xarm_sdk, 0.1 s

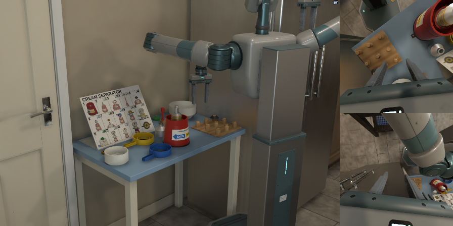R 132 -397 618, 0 0 -100, 0 100 0, 60. L 494 44 174, -1 1 -100, 18 98 1, 70. Base. Camera -1439 1389 883, 82 -48 -32, -51 -86 0
right.set_servo_cartesian([132.0, -397.1, 618.3, 179.9, -0.2, 180.0])
right.set_gripper_position(397)
left.set_servo_cartesian([494.0, 44.0, 174.1, 179.3, -0.8, 169.6])
left.set_gripper_position(463)
base.move(0.0, 0.0, 0.0)

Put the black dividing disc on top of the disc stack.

right.set_servo_cartesian([131.8, -396.9, 618.3, 179.9, -0.1, 180.0])
left.set_servo_cartesian([519.5, -16.6, 140.0, 179.4, -0.1, 156.6])
base.move(0.0, -0.1, 0.0)
